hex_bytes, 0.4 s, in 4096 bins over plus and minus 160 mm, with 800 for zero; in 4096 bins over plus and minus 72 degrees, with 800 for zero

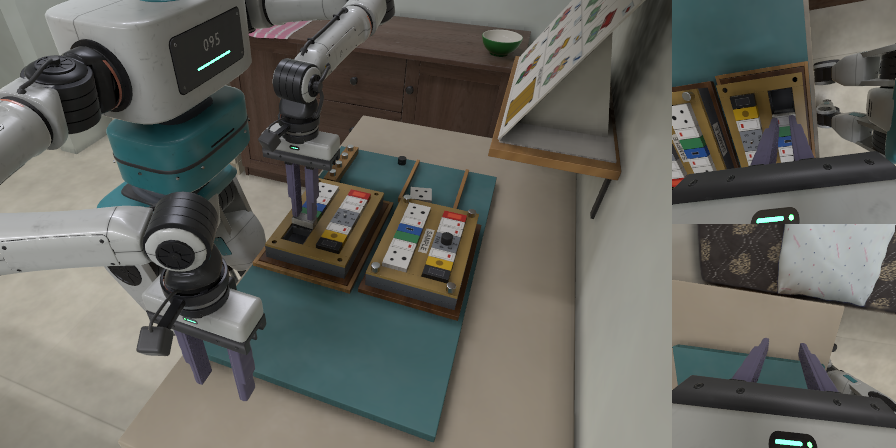R -149 558 349, 0 100 0, -93 0 37, 56. L -62 563 718, 0 100 0, -93 0 37, 20. Base. Camera 658, 0 64 77, 100 0 0

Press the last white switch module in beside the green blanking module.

800800800800800800907811806840800800800D85800800800
